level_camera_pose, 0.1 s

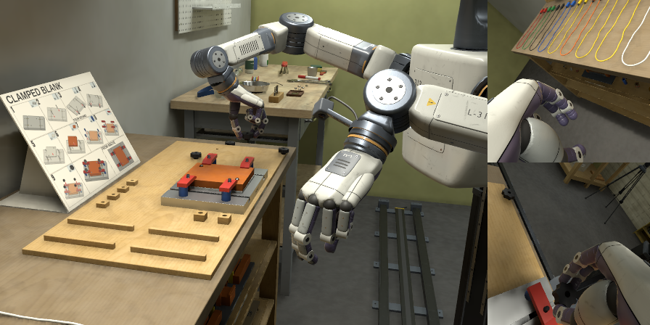R 17 350 1444, 4 100 3, 90 -5 42, 26, tips 14 27 124, 24 66 125, 6 68 125, -10 43 56, -22 42 51. L 111 328 703, -4 100 -1, 73 4 68, 32, tips 15 -23 124, 23 -70 126, 6 -70 125, -10 -40 66, -22 -39 59. Base. Camera 494, 1 29 96, 100 -3 0
R504588611504600503590495542026t500500500i500500500m500500500r500500500l500500500 L528582426496600499573504568032t500500500i500500500m500500500r500500500l500500500 B500500500

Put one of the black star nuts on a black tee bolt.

R504590609504600504581495558010t502522493i499490497m500490496l501499500 Ll500500499
